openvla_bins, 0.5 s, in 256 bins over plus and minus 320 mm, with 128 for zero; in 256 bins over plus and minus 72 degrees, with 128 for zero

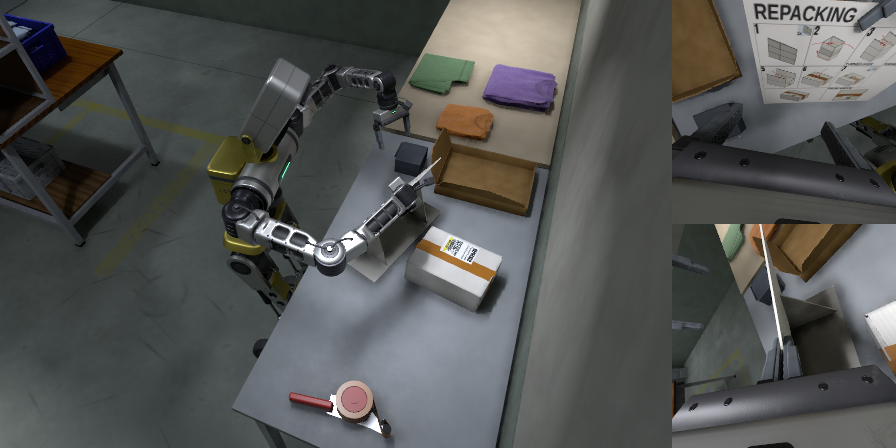R 236 -111 1562, 17 -16 97, 67 74 0, 3. L 210 -305 1661, 23 81 54, -82 46 -33, 110. Base. Camera 1411, -4 -63 -77

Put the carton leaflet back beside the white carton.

128 131 132 128 128 128 104 128 128 128 128 128 128 255 128 128 128
